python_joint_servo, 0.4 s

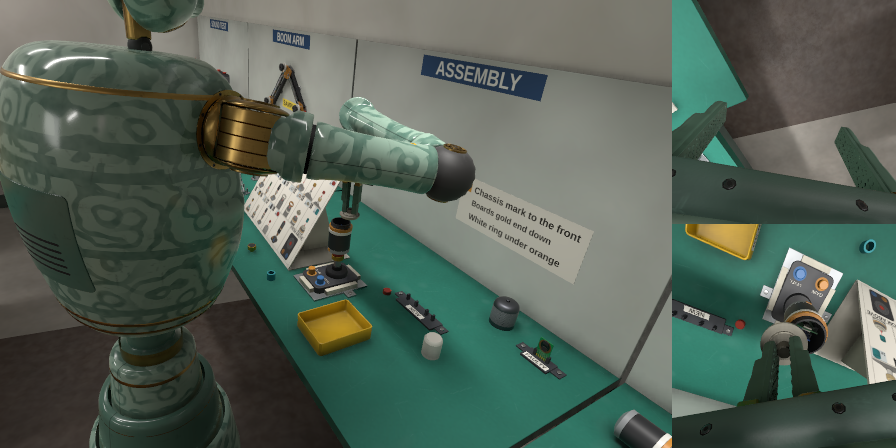R joints 80 58 -75 124 124 -118 97, 389 -248 222, 0 0 -100, -11 99 0, 13. L joints 71 77 -74 112 114 -103 92, 401 400 180, 0 1 -100, -42 91 1, 110. Torso joints 370. Base. Camera -435 -657 623, 79 43 -44, 50 -86 8
right.servo_j([1.391, 1.020, -1.316, 2.159, 2.156, -2.057, 1.696])
right.gripper.move(0.013)
left.servo_j([1.247, 1.336, -1.292, 1.951, 1.990, -1.800, 1.599])
left.gripper.move(0.110)
torso.move(0.370)
base.move(0.000, 0.000, 0.000)

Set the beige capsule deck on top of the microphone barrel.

right.servo_j([1.373, 0.924, -1.328, 2.119, 2.107, -2.048, 1.675])
right.gripper.move(0.009)
left.servo_j([1.246, 1.336, -1.291, 1.951, 1.991, -1.798, 1.598])
